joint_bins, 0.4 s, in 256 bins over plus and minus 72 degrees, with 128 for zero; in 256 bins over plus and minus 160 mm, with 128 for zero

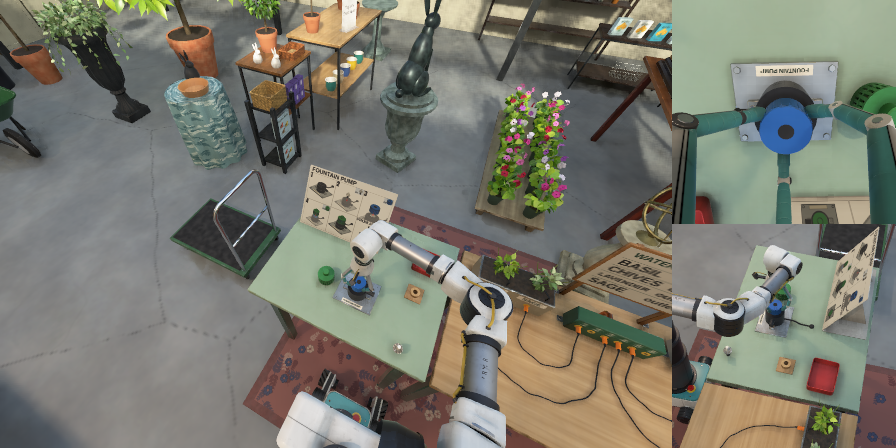R joints 85 6 -97 77 -93 81 -166, 475 135 93, 0 0 -100, 53 85 0, 50, tips 0 -29 198, 28 17 199, -28 16 199. Torso joints 451. Base. Camera 28 26 1106, 54 25 -80, 43 -90 0

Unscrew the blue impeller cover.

128 128 128 128 128 128 128 80 128 92 141 173 154 150 81 153 151 128 128 128 128
